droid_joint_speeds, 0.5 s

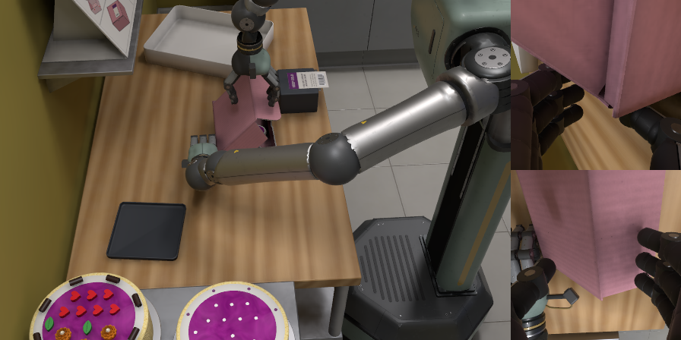R joints 120 6 -118 90 -66 31 -10, 536 -10 1028, -2 0 -100, -100 -5 2, 72, tips 0 -46 145, 23 44 147, 0 44 147, -23 44 147. L joints 79 26 -113 61 -14 44 61, 667 18 868, 2 -84 -53, -2 53 -85, 21, tips 0 20 145, 23 -18 146, 0 -18 146, -23 -18 147. Torso joints 734. Base. Camera 569 1154 1992, -2 -69 -73, -100 5 -2

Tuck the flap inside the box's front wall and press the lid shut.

[-0.13, -0.03, -0.04, -0.05, 0.04, -0.02, -0.03, 0.43, 0.000, 0.000, 0.000, 0.000, 0.000, 0.000, 0.000, 0.000, 0.000, 0.000, 0.000, 0.000, 0.00, 0.00, 0.00, 0.00, 0.00, 0.00, 0.00, 0.83, 0.000, 0.000, 0.000, 0.000, 0.000, 0.000, 0.000, 0.000, 0.000, 0.000, 0.000, 0.000, 0.000, 0.000, 0.000, 0.000]
